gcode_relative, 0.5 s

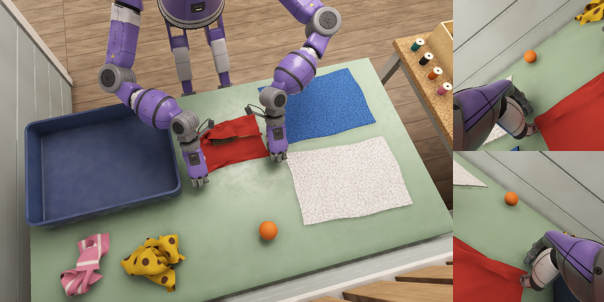R 632 -132 19, 7 0 -100, 100 -1 7, 21, tips 15 28 124, 21 65 125, 4 65 125, -13 65 122. L 615 128 19, 7 0 -100, -100 1 -7, 21, tips 15 -29 125, 21 -65 126, 4 -65 126, -13 -65 122. Base. Camera 955 -135 1040, -36 10 -93, 25 97 1

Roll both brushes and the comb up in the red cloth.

T1 G91 G1 X32.5 Y0.8 Z-0.5 A0.0 B0.0 C0.0 S21.7
T2 G91 G1 X32.2 Y-1.9 Z0.3
